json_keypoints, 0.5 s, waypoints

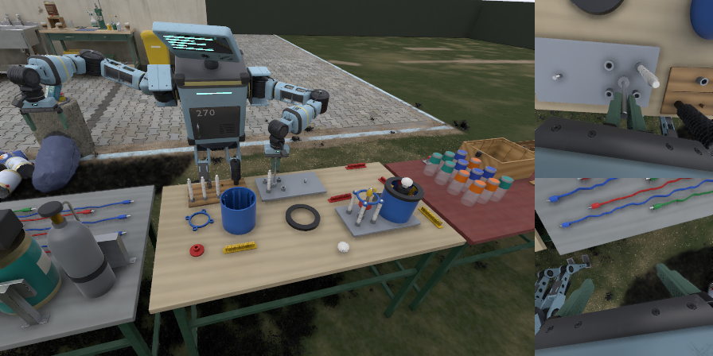R 223 -709 328, 0 0 -100, 0 -100 0, 110. L 424 255 141, 0 0 -100, -14 -99 0, 11. Base. Camera 1403 -49 833, -78 21 -59, 23 97 4
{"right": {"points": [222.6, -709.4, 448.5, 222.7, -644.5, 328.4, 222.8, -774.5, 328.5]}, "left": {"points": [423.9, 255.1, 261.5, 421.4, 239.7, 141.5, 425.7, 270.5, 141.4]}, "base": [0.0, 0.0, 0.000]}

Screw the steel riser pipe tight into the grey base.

{"right": {"points": [222.5, -709.3, 448.7, 222.6, -644.4, 328.6, 222.7, -774.4, 328.8]}, "left": {"points": [423.7, 254.7, 261.4, 413.9, 252.3, 141.5, 433.2, 257.8, 141.4]}}
